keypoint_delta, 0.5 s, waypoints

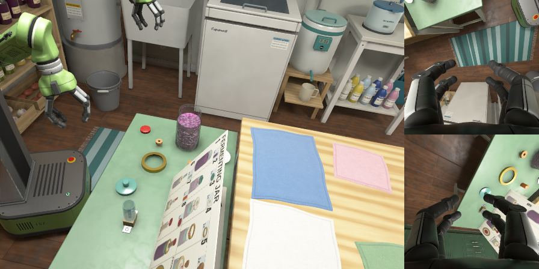R -322 567 662, 23 96 -12, 93 -18 33, 44, tips 18 -30 146, 18 30 146, -18 30 146, -18 -30 146. L -164 471 1187, 24 97 -6, -88 24 40, 60, tips 18 38 147, 18 -37 146, -18 -37 146, -18 37 146. Base. Camera 802, 7 66 74, 99 -11 0

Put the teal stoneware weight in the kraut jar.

R516518495520488461479509520t500500500i500500500m500500500r500500500 L500500500496500501504498498i500500500m500500500r500500500
